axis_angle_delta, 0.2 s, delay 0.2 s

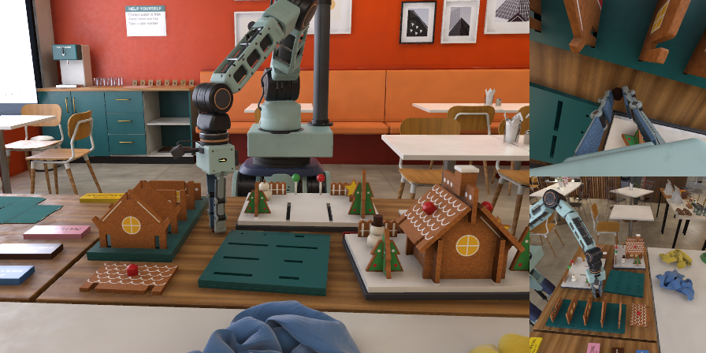R 550 -135 24, 0 0 -100, -88 -48 0, 22. Base. Camera 1571 31 382, -97 -5 -24, -5 100 -1

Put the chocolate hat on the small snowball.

position: 0.0 0.0 1.1; gripper: 0.0
base: 0.0 0.0 0.0
